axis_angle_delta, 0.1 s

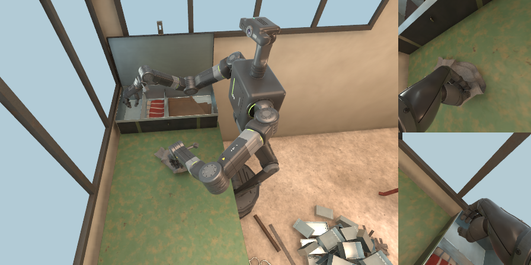R 630 -209 1064, 7 1 -100, 99 14 7, 17, tips 15 31 124, 21 63 125, 4 63 125, -13 63 122, -27 65 110. L 390 129 862, -8 32 -94, -21 92 33, 0, tips 15 -39 124, 22 -52 126, 4 -49 123, -13 -47 122, -27 -49 109. Base. Camera 392 777 1933, -10 -63 -77, -99 16 0

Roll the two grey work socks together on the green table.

right position: 0.0 0.0 0.0; rotation: 0.99 -0.13 0.10 0.1; gripper: 1.7; thumb: 0.0 0.0 0.0; index: 0.0 0.0 0.0; middle: 0.0 0.1 0.0; ring: 0.0 0.0 0.0; little: 0.0 0.0 0.0
left position: 0.3 -1.1 0.1; rotation: 0.91 0.25 0.33 6.4; thumb: 0.5 -3.7 -2.1; index: -0.3 2.3 -1.1; middle: 0.1 0.7 -0.4; ring: 0.0 0.0 -0.1; little: 0.0 0.0 0.0
base: 0.0 0.0 0.0
